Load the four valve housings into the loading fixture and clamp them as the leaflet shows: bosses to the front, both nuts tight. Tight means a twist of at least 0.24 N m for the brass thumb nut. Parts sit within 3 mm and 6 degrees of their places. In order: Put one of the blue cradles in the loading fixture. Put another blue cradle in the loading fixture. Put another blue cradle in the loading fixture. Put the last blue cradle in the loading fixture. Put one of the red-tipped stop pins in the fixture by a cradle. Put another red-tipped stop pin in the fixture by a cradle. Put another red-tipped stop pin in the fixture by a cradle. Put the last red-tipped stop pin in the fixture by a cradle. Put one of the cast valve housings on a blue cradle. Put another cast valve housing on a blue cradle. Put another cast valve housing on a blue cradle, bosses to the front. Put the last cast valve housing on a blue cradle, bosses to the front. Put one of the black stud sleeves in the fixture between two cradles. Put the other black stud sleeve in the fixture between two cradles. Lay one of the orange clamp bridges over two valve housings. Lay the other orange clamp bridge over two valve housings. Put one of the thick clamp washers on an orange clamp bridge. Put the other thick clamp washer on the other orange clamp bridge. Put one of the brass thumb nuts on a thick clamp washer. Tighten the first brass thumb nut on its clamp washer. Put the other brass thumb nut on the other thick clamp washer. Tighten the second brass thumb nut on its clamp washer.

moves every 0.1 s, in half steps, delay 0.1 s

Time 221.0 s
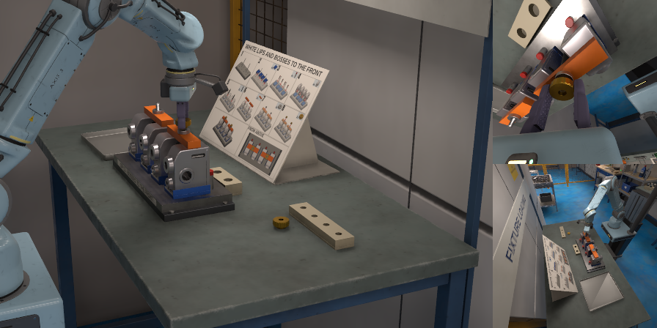C520 R464637684500600500492500400033e431555615

R496500500500532500500
R489500503500574500500
R487502506500600500500
R488502509500608500500
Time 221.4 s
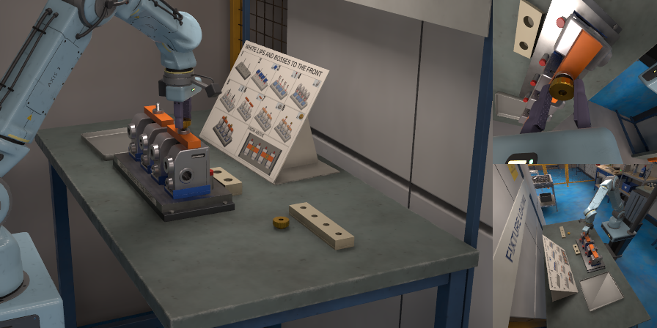C520 R463638684500600500450500414033e428554617

R490502510500610500500
R493500512500608500500
R495500513500608500500
R498500515500610500500
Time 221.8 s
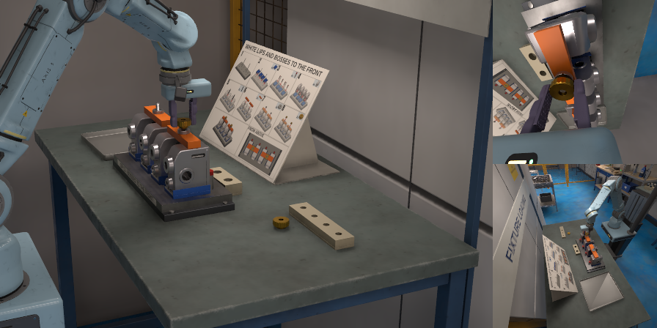C520 R461638687499600500401499488033e423554622

R501500514500608500500
R504500514500608500500
R506500513502610501500
R509500512500614500500
